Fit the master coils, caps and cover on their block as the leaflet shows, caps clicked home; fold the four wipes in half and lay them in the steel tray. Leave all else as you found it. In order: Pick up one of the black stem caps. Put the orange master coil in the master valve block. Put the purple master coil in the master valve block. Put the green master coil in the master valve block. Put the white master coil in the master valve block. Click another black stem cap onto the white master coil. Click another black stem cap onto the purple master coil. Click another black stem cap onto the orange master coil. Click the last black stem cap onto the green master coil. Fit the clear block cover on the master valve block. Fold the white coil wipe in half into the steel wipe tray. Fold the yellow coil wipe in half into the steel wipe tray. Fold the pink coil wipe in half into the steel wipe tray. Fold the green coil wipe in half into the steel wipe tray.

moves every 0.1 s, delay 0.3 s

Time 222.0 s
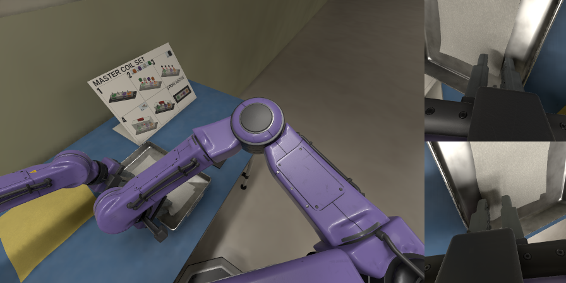C550 R469645302523591535549458576022e528562311 L431645326523591535451542424023e376564241 E488550

R499478505484494509500e533509517 L494478498484495509500e512478521
R499478506483494509508e533511516 L495478497484494509508
R499477506483494509500e532512514 L495477497483494509500
R499478505484494508504 L495478497484494509503
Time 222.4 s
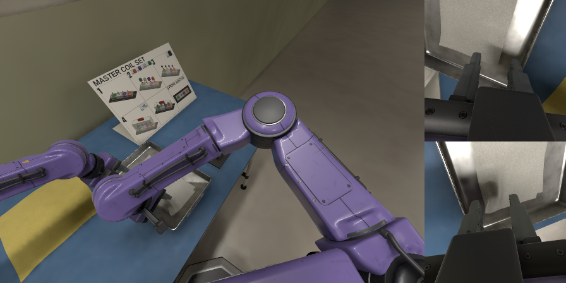C550 R468639302517595527548468582038e534561314 L429639325517595527452532418039e377559243 E488550

R499481504487495507500 L495480498486495508500
R500486504490497506500 L497485498489497506500
R500492502 L498491499493498504500
hold
